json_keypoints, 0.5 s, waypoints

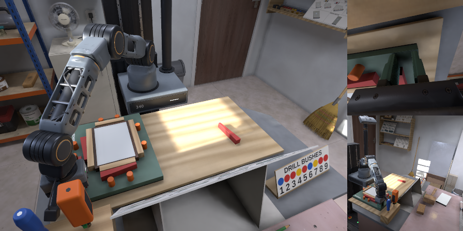R 566 -316 900, 0 0 -100, 1 -100 0, 27. Base. Camera 932 -168 1420, -72 28 -63, 35 94 1
{"arm": {"points": [565.8, -315.2, 1020.4, 565.8, -292.1, 900.3, 566.1, -339.0, 900.5]}, "base": [0.0, 0.0, 0.000]}

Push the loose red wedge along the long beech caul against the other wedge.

{"arm": {"points": [511.7, -316.3, 1020.9, 511.4, -293.2, 900.9, 511.8, -340.0, 901.0]}}
